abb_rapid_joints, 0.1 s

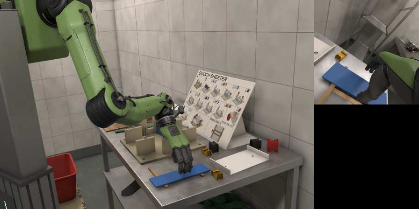R joints -20 33 104 -105 126, 235 -435 54, -1 -3 -100, -50 -86 3, 68, tips 15 6 125, 21 88 126, 4 88 125, -12 89 122. Torso joints 910. Base. Camera -515 -905 533, 77 57 -28, 58 -81 -6
MoveAbsJ [-20.3,32.7,103.6,-104.7,126.1], vmax, fine, tool0;
g_MoveTo 67.6;
Set_thumb [14.6,5.6,124.8];
Set_index [21.2,88.1,125.7];
Set_middle [4.4,88.3,125.2];
Set_ring [-12.4,88.8,121.8];
Set_torso [909.9];
Set_base [0.0,0.0,0.0];

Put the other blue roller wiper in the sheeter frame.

MoveAbsJ [-20.4,32.9,104.1,-105.1,126.1], vmax, fine, tool0;
g_MoveTo 67.5;
Set_thumb [14.7,5.7,124.8];
Set_index [21.1,88.3,125.6];
Set_middle [4.4,88.4,125.2];
Set_ring [-12.4,88.4,121.6];
Set_torso [901.8];
